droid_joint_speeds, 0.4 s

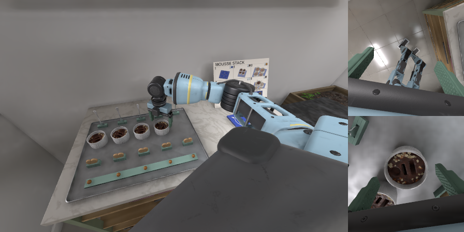R joints 96 45 -79 85 79 -89 104, 555 -298 74, 0 0 -100, -91 -42 0, 101. L joints 144 74 -86 129 121 -111 90, 303 332 335, -1 0 -100, 49 -87 -1, 110. Torso joints 455. Base. Head -39 42. Camera 149 -53 537, 57 -47 -67, -64 -77 0

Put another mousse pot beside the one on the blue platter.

[-0.11, -0.02, -0.02, -0.05, -0.07, 0.11, -0.03, 0.08, 0.00, 0.00, 0.00, 0.00, 0.00, 0.00, 0.00, 0.00, 0.000, 0.000, 0.000, 0.000, 0.00, 0.00]
